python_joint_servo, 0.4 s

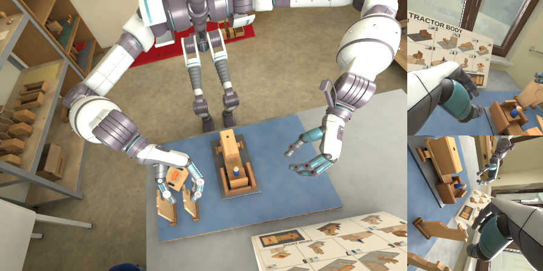R joints 111 47 -57 95 85 -55 -65, 911 -170 203, 74 2 -67, -2 100 1, 40, tips 22 28 153, 30 87 155, 6 89 154. L joints 140 59 -108 99 109 -24 48, 855 172 150, 0 -77 -64, -100 -1 0, 23, tips 21 -36 153, 30 -80 155, 6 -80 155. Torso joints 270. Base. Camera 1094 -40 771, -54 -6 -84, 15 97 -17
right.servo_j([1.940, 0.828, -0.987, 1.665, 1.477, -0.956, -1.136])
right.gripper.move(0.040)
right.move_thumb(0.022, 0.028, 0.153)
right.move_index(0.030, 0.087, 0.155)
right.move_middle(0.006, 0.089, 0.154)
left.servo_j([2.444, 1.023, -1.888, 1.728, 1.911, -0.415, 0.838])
left.gripper.move(0.023)
left.move_thumb(0.021, -0.036, 0.153)
left.move_index(0.030, -0.080, 0.155)
left.move_middle(0.006, -0.080, 0.155)
torso.move(0.270)
base.move(0.000, 0.000, 0.000)

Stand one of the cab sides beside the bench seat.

right.servo_j([1.873, 0.845, -0.992, 1.696, 1.433, -0.896, -1.131])
right.gripper.move(0.026)
right.move_thumb(0.022, 0.035, 0.153)
right.move_index(0.030, 0.078, 0.155)
right.move_middle(0.006, 0.081, 0.154)
left.move_index(0.030, -0.079, 0.155)
left.move_middle(0.006, -0.080, 0.154)
